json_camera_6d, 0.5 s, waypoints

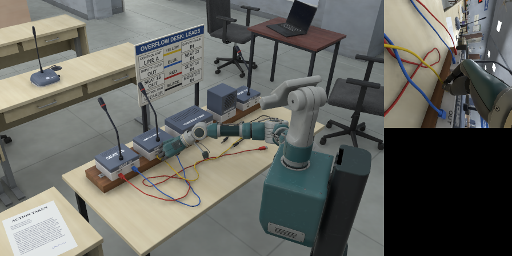R -127 138 1733, -49 42 77, -73 29 -62, 0, tips 16 39 125, 17 51 125, 6 43 72, -10 40 64, -22 40 58. Base. Camera 1128, 0 -84 -55
{"arm": {"position": [-0.127, 0.138, 1.733], "rotation": [0.485, 0.860, -0.160, -0.725, 0.293, -0.623], "gripper": 0.000, "thumb": [0.016, 0.039, 0.125], "index": [0.017, 0.051, 0.125], "middle": [0.006, 0.043, 0.072], "ring": [-0.010, 0.040, 0.064], "little": [-0.022, 0.040, 0.058]}, "base": [0.000, 0.000, 0.000]}

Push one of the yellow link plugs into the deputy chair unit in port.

{"arm": {"position": [-0.138, 0.129, 1.745], "rotation": [0.480, 0.863, -0.158, -0.727, 0.291, -0.622], "gripper": 0.000, "thumb": [0.016, 0.053, 0.120], "index": [0.019, 0.038, 0.120], "middle": [0.006, 0.043, 0.069], "ring": [-0.010, 0.042, 0.060], "little": [-0.021, 0.040, 0.055]}, "base": [0.000, 0.000, 0.000]}
